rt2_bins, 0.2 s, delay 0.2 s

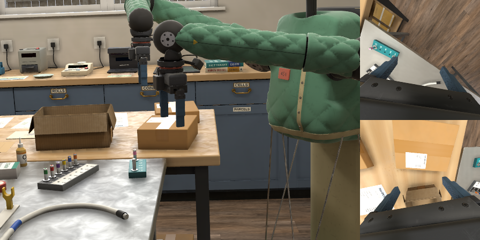R 657 -239 210, 5 4 -100, 48 88 6, 110. L 888 248 189, 0 -3 -100, 28 96 -3, 110. Camera 1785 1500 511, -58 -79 -21, -80 60 -4

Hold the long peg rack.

0 162 147 124 143 123 75 0 148 114 126 120 123 93 0
